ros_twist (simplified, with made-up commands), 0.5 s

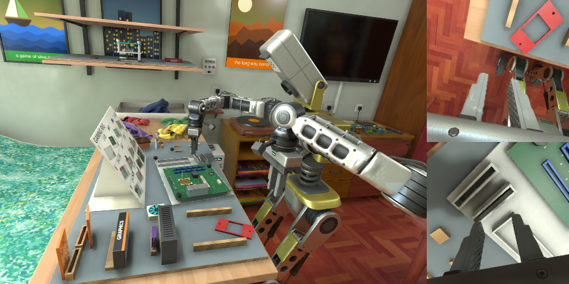R 418 -251 85, 0 0 -100, 35 94 0, 36. L 288 299 207, 0 0 -100, 6 -100 0, 26. Base. Camera 614 821 558, -24 -90 -36, -97 23 8

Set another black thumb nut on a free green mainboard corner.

right_twist: {linear: {x: 0.070, y: -0.121, z: -0.001}, angular: {x: -0.01, y: 0.00, z: 1.81}}
right_gripper: {position: 0.036}
left_twist: {linear: {x: 0.000, y: 0.000, z: 0.000}, angular: {x: 0.00, y: 0.00, z: 0.00}}
left_gripper: {position: 0.025}
cmd_vel: {linear: {x: 0.000, y: 0.000}, angular: {z: 0.000}}
